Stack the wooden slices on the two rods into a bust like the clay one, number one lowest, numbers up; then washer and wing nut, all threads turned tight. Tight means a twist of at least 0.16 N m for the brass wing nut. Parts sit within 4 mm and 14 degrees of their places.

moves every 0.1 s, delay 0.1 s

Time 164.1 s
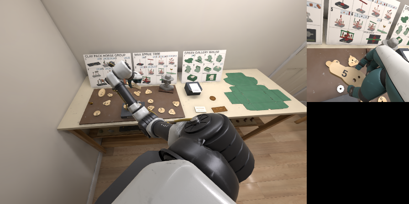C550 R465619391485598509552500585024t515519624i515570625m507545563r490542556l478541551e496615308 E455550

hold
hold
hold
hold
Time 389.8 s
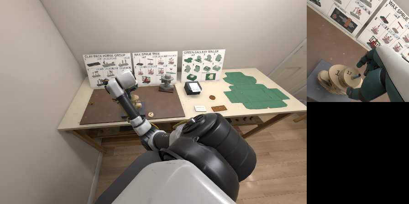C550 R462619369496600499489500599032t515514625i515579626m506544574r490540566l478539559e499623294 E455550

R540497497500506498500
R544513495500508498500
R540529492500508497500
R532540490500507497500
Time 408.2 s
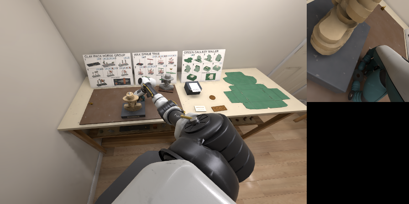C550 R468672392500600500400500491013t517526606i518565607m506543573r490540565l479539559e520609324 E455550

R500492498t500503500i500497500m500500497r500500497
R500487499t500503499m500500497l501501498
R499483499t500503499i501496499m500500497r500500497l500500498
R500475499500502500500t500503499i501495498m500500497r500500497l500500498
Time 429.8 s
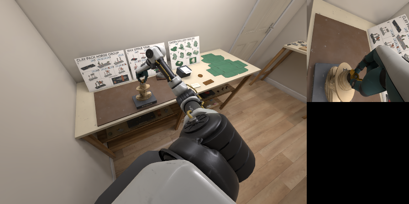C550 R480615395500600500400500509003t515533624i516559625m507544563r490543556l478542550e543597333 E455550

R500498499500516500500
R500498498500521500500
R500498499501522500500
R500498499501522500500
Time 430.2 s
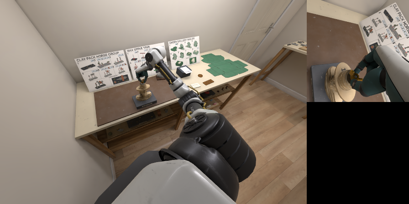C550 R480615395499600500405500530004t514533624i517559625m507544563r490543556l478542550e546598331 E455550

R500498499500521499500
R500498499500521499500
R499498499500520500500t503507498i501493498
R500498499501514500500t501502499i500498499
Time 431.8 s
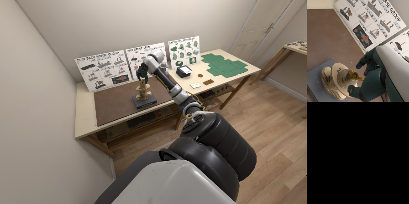C550 R481614394500600500423500563025t515519624i516575625m506543574r490541564l479539559e548603327 E455550

R507496498r500499501
R508496498r500499501
R508496498
R510497498
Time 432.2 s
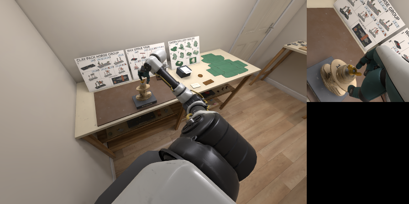C550 R485613394500600500423500563025t515519624i516575625m506543574r490540566l479539559e553600327 E455550

R513498498500499500500
R514498495
R512499491
R507499486500499500500i499496500
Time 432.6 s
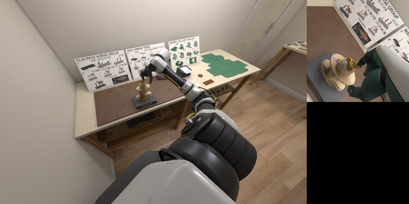C550 R490613393500600501422500563027t515519624i515578625m506543574r490540566l479539559e564593327 E455550

R503499483
R497498482i500494500
R492498484i501493500
R487498488500499500500i501493500
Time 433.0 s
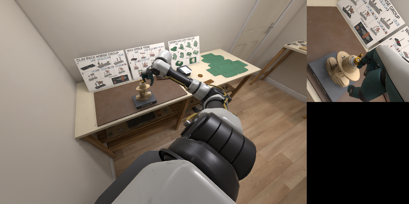C550 R489613387500600501422500562026t515519624i514576625m506543574r490540566l479539559e570589326 E455550

R483499492i501494500
R482499498i501497500
R483499504499499500500i501500500
R486499510i501503500
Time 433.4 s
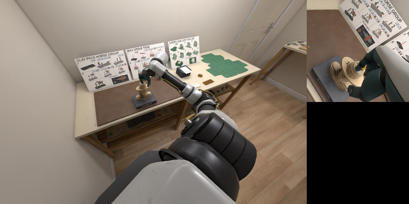C550 R484613386500600500421500562022t515519624i515568625m506543574r490540566l479539559e559599326 E455550

R490500513500499500500i500505500
R496500515i500506500
R502500515500499500500i499508501
R507499514i499508501
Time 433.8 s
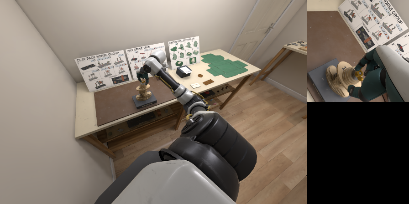C550 R482614392499600500420500560023t515519624i516571625m506543574r490540566l479539559e552601327 E455550

R512499511i498506501
R515498506501499499500i498504500
R517498500
R515498493i499499500
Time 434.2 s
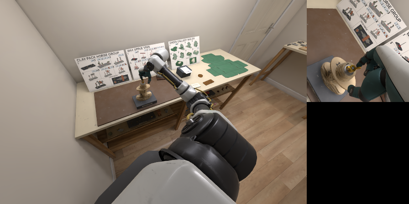C550 R487614395500600500419500559027t515519624i515580626m506543574r490540566l479539559e559596328 E455550

R512498488500500500500i499496500
R507498484i500494500
R502498482500499500500i500492499
R496499483i501491499
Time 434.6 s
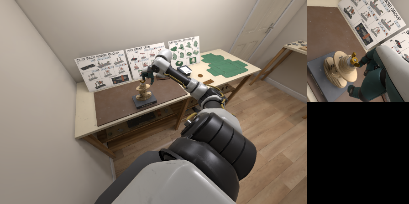C550 R491614390500600501419500559028t515519624i513580626m506543574r490540566l479539559e570588326 E455550

R491499484i502491499
R486499488i502492500
R483498493499499500500
R482499499
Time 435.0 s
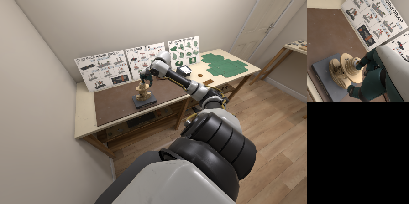C550 R487614386500600501419500559023t515519624i515571625m506543574r490540566l479539559e568590326 E455550

R483499505500498500500i501501500
R487500510i500504500
R491500513i500506501
R497500515i499507501
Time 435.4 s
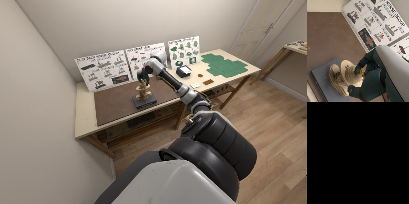C550 R482614390500600500418499557021t515519624i516567624m506543574r490540566l479539559e554601327 E455550

R503499515i499508501
R509499513i498507500
R513498510500499500500i498506500
R516498504i498504500
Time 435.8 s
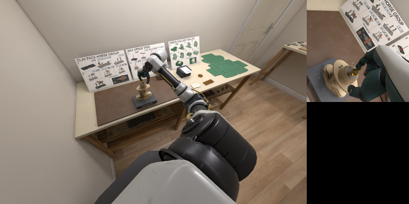C550 R485614395499600500418500557026t515519624i515577625m506543574r490540566l479539559e555599328 E455550

R517498498
R515498492501500499500i499498500
R511498487i500496500
R505498483500499500500i500494500
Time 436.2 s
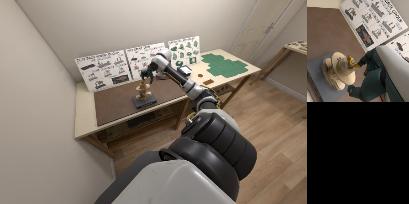C550 R490614393500600500417500556028t515519624i514581625m506543574r490540566l479539559e563593327 E455550

R500499482i501492500
R494499484i501491500
R490498486500499500500i502491500
R491498490i502492499
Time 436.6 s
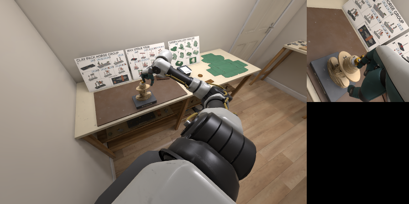C550 R489614388500600500417500556025t515519624i514575626m506543574r490540566l479539559e569588326 E455550

hold
Ri501498500
hold
Ri500502500
R495499498i500503500
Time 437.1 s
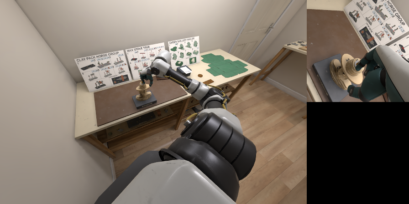C550 R488614387500600501417500555022t515519624i515570625m506543574r490540566l479539559e569589326 E455550

R489499497
R485499499i500504501
R484499504500499500500i500505501
R486499509i500506501
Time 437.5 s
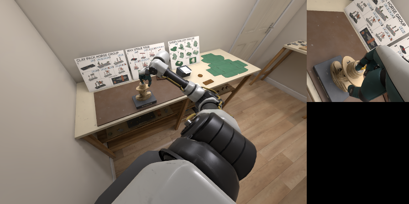C550 R485614387500600500417500555023t515519624i516570625m506543574r490540566l479539559e560597326 E455550

R490500512i500506501
R496500515500499499500i499507500
R502499516i499506500
R507498514i499505500
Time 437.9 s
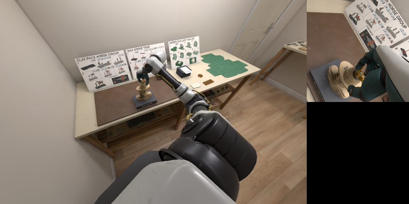C550 R482614392500600500416500554025t515519624i516574626m506543574r490540566l479539559e552600328 E455550

R512498510
R514498504500499500500
R516498499i498499500
R515498494i498497500
